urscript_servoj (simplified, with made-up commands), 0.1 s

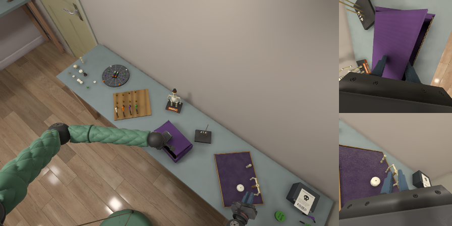R joints 63 65 -109 106 -33 -49 74, 757 -430 160, 94 0 -35, 26 -67 70, 14. L joints 36 36 -63 104 29 -74 -40, 739 104 109, 41 -7 -91, -90 16 -41, 47. Torso joints 932. Base. Camera 442 -145 1266, 35 28 -89, 62 -79 0
right: servoj([1.0932, 1.1353, -1.9050, 1.8581, -0.5834, -0.8620, 1.2877])
right: rq_move(222)
left: servoj([0.6366, 0.6197, -1.1054, 1.8161, 0.5046, -1.2956, -0.6979])
left: rq_move(146)
set_torso([0.932])
set_base([0.000, 0.000, 0.0000])

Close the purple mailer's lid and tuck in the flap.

right: servoj([1.1436, 1.1767, -1.9357, 1.7782, -0.5929, -0.7273, 1.2040])
left: servoj([0.6373, 0.6187, -1.1056, 1.8132, 0.5119, -1.2982, -0.7007])
left: rq_move(149)
set_torso([0.931])
